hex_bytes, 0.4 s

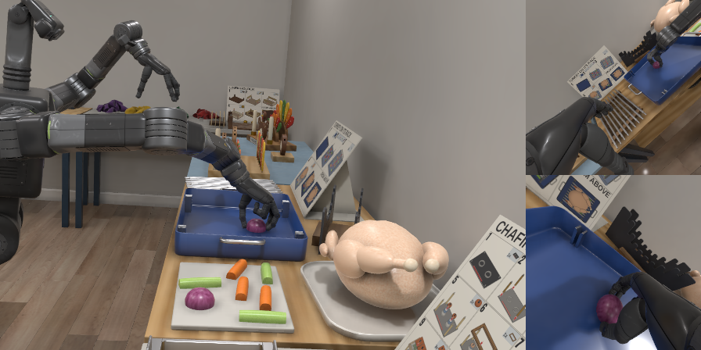R 20 467 1502, 0 100 1, 100 0 7, 49, tips 15 14 124, 24 78 125, 6 79 125, -10 42 56, -22 42 51. L -332 166 1842, 0 100 0, -100 0 9, 96, tips 15 12 123, 21 -106 124, 4 -106 125, -13 -107 122, -28 -104 102. Base. Camera 1349, 2 21 98, 100 -8 0

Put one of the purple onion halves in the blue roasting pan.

7FF8038068037F680172D7FE7558108048638038008718118007E8800800800800800800800800800800000800800800800800800800800800800800800800800800800800800
